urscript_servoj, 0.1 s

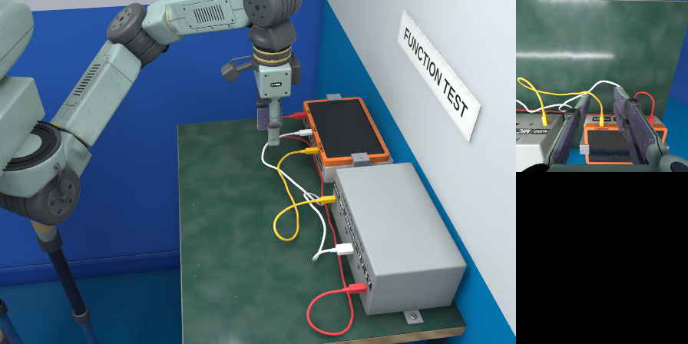R joints -72 114 62 96 61 112 130, 639 132 108, 1 1 -100, -24 97 0, 39. Torso joints 620. Base. Camera 698 -650 685, -8 75 -66, 99 10 0
servoj([-1.2588, 1.9946, 1.0864, 1.6740, 1.0679, 1.9581, 2.2759])
rq_move(172)
set_torso([0.620])
set_base([0.000, 0.000, 0.0000])

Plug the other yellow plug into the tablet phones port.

servoj([-1.3192, 2.0195, 1.0291, 1.7321, 0.9973, 1.9710, 2.2400])
set_torso([0.618])
set_base([0.000, 0.000, -0.0001])
